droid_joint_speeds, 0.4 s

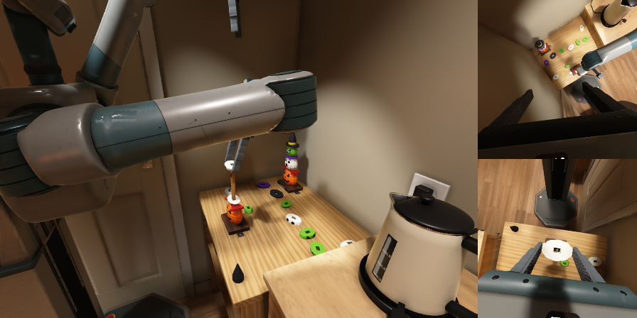R joints 98 15 -93 96 -65 90 -96, 505 9 269, -31 2 -95, 8 100 0, 78. L joints 152 -16 147 48 33 109 140, 613 180 713, 6 -3 -100, -48 -88 0, 128. Torso joints 713. Base. Camera 253 -659 577, 36 85 -38, 92 -40 -3

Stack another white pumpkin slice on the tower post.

[-0.13, 0.00, -0.08, 0.01, -0.13, -0.10, -0.02, 0.44, 0.00, 0.00, 0.00, -0.01, 0.00, 0.00, 0.00, 0.00, 0.000, 0.000, 0.000, 0.000]
